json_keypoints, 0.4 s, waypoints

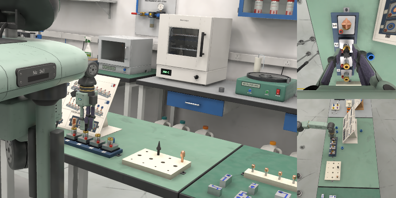R 810 144 93, 0 0 -100, 97 -23 0, 30. Base. Camera -605 -614 584, 92 31 -22, 34 -94 7
{"arm": {"points": [810.3, 143.9, 212.9, 785.6, 149.4, 92.9, 834.6, 137.7, 92.9]}, "base": [0.0, 0.0, 0.000]}

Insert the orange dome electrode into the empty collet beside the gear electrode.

{"arm": {"points": [809.6, 143.4, 235.7, 784.9, 148.9, 115.7, 833.9, 137.2, 115.7]}}
